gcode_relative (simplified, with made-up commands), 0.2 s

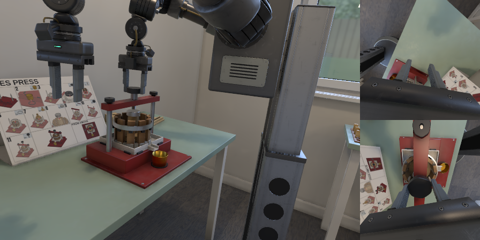R 418 28 1026, 0 0 -100, -100 4 0, 55. L 429 370 1054, 0 0 -100, 100 2 0, 44. Base. Camera 47 844 1174, 22 -94 -27, -96 -25 9

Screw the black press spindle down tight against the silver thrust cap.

T1 G91 G1 X0.0 Y0.0 Z0.0 A0.0 B0.0 C-0.2 S70.1
